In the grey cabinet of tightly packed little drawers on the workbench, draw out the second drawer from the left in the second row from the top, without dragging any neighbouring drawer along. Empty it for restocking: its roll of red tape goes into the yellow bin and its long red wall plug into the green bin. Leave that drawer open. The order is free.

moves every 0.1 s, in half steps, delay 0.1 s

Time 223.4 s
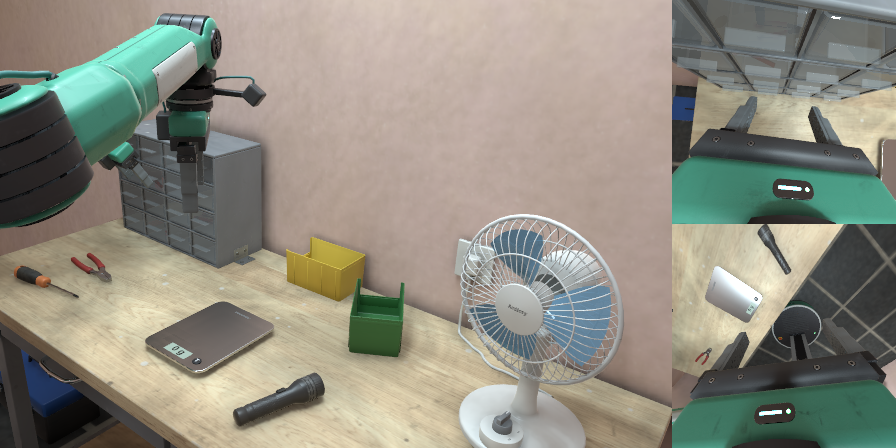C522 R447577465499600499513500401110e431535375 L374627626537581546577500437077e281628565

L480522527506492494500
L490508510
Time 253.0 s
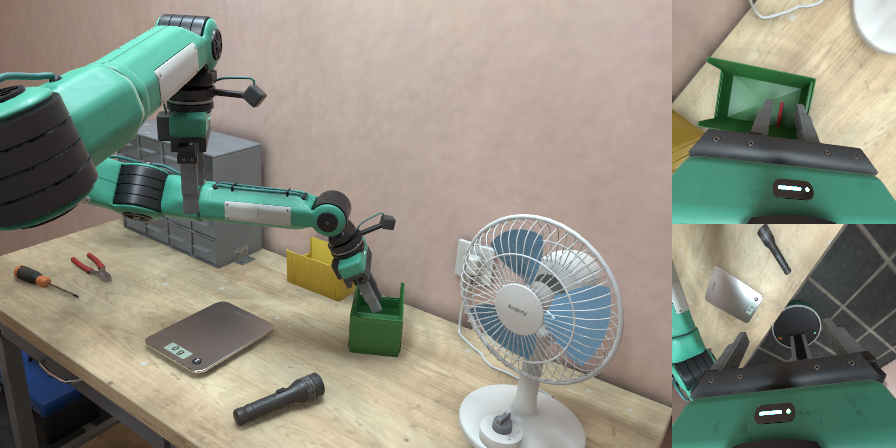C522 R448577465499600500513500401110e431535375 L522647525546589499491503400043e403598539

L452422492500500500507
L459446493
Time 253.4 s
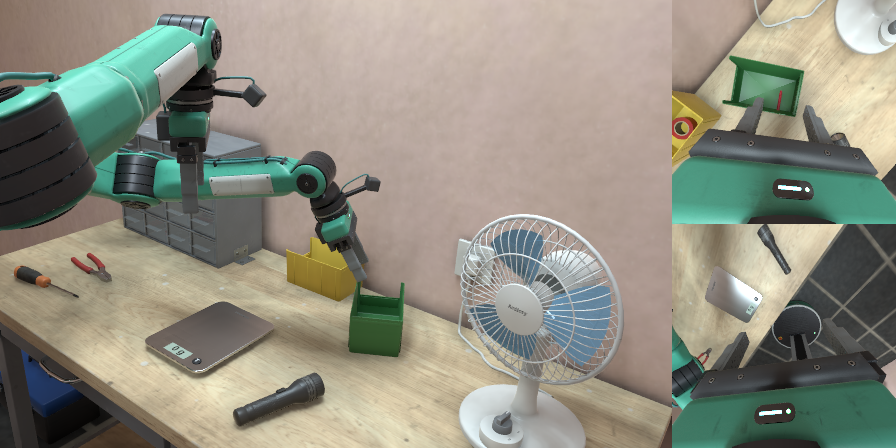C522 R447577465499600499513500401110e431535375 L513632524547588499491503400060e398598548

hold
hold
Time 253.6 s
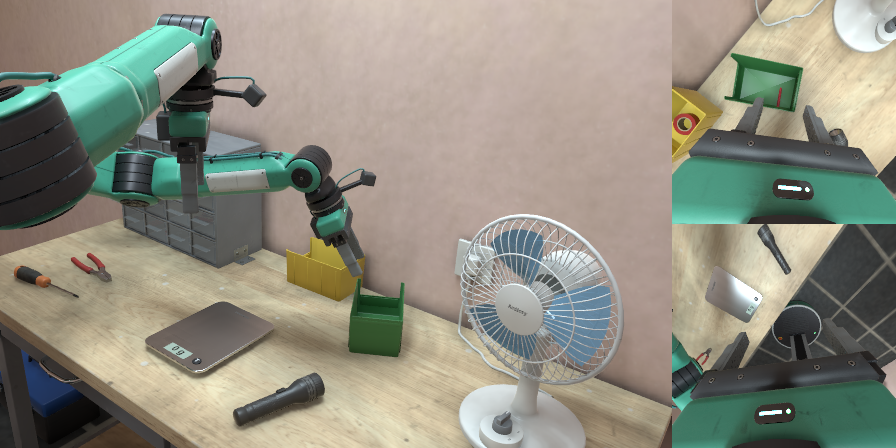C522 R448577465499600499513500401110e431535375 L512631524546589499491503400060e398598548

hold
L497496499
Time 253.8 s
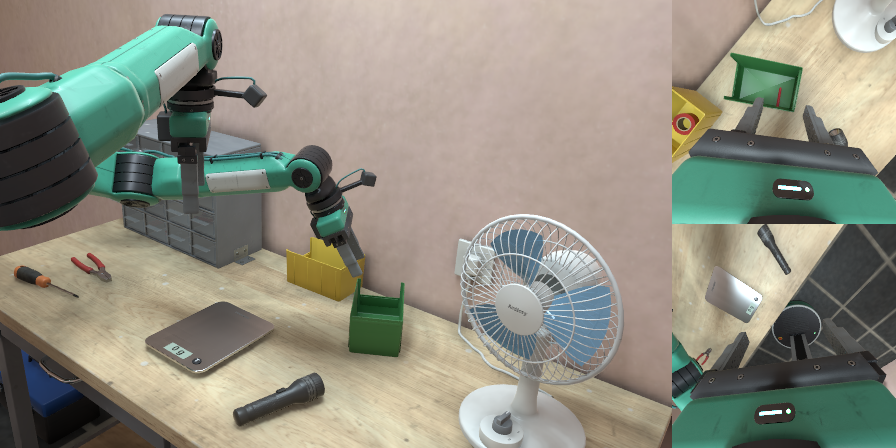C522 R448577465499600499513500401110e431535375 L512631524546589499491503400060e398598548

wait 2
L501498497
hold
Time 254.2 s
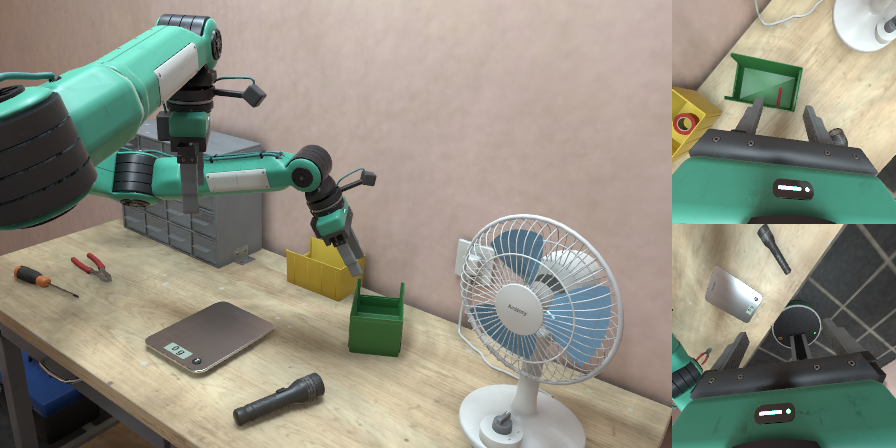C522 R448577465499600499513500401110e431535375 L512631524546589499491503400060e398598548

hold
hold
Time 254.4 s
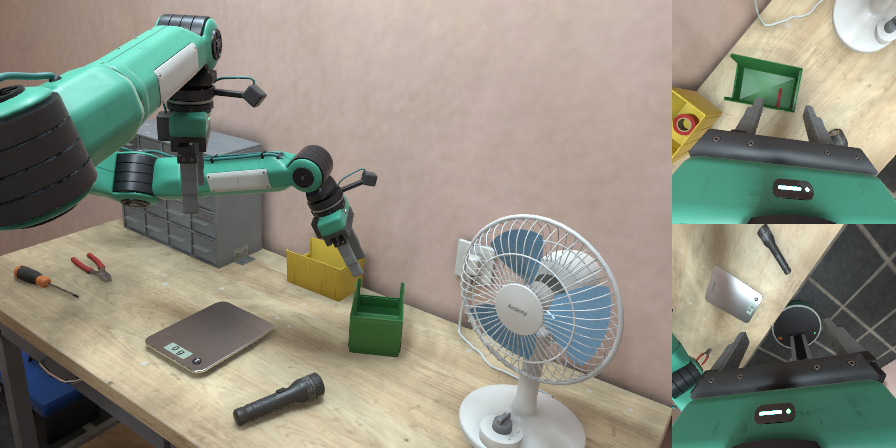C522 R448577465499600499513500401110e431535375 L513631524546589499491503400060e398598548

hold
hold
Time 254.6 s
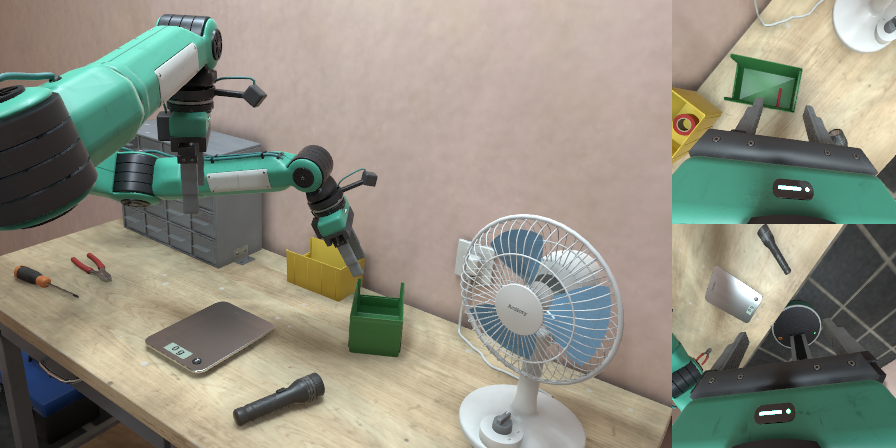C522 R448577465499600499513500401110e431535375 L513631524546589499491503400060e398598548

L497498499
hold
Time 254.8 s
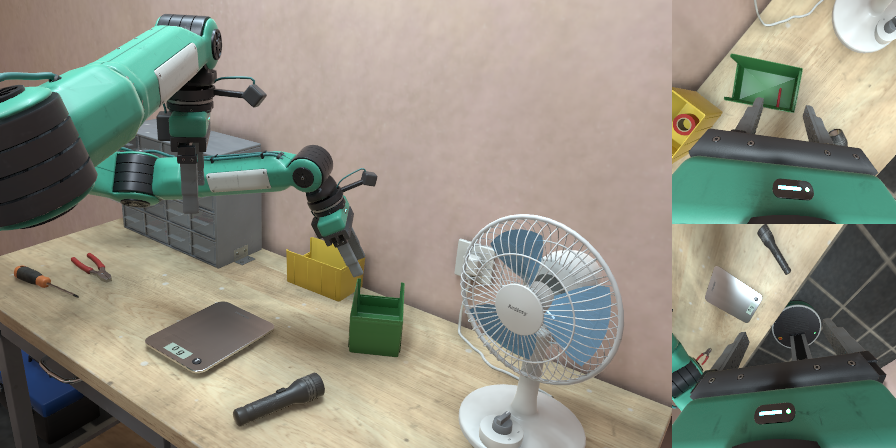C522 R448577465499600499513500401110e431535375 L513631524546589499491503400060e398598548

hold
hold
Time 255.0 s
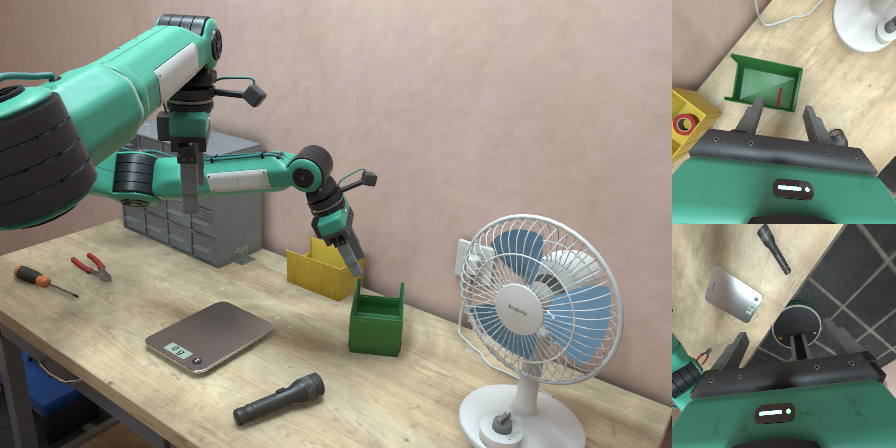C522 R448577465499600499513500401110e431535375 L513631524546589499491503400060e398598548

hold
